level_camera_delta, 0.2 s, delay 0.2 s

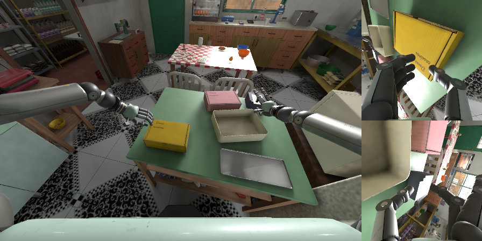R 519 545 611, -1 50 86, -22 -84 49, 34, tips 0 -27 145, 23 103 129, 0 25 146, -23 103 129. L -187 525 445, 66 75 5, -75 66 -4, 28, tips 0 24 145, 23 -22 147, 0 -22 146, -23 -22 146. Base. Head 0 49. Camera 660, 0 75 66, 100 0 0

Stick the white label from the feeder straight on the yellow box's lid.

R524516516502532516501t500500500i500500500m500500500r500500500 L500500500t500499500i500500500m500500500r500501500 B500500500 E500500
